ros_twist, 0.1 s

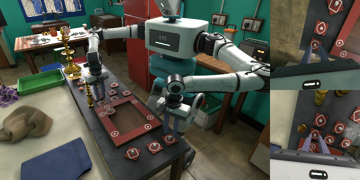R 478 -202 55, 0 0 -100, -100 3 0, 30. L 421 271 54, 0 0 -100, 21 -98 0, 30. Base. Camera 885 550 634, -57 -62 -55, -71 70 -5

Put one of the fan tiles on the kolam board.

right_twist: {linear: {x: -0.002, y: -0.003, z: -0.004}, angular: {x: 0.00, y: 0.00, z: 0.00}}
right_gripper: {position: 0.030}
left_twist: {linear: {x: 0.000, y: 0.000, z: 0.000}, angular: {x: 0.00, y: 0.00, z: 0.00}}
left_gripper: {position: 0.030}
cmd_vel: {linear: {x: 0.000, y: 0.000}, angular: {z: 0.00}}
